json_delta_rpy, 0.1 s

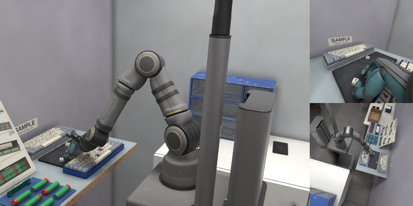R 527 25 24, 60 32 -73, 47 -88 0, 10, tips 14 23 90, 14 56 91, 5 37 62. Base. Camera -237 980 635, 36 -88 -31, -92 -39 4

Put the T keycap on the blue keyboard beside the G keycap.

{"arm": {"position": {"x": 3.1, "y": 1.2, "z": -3.8}}}
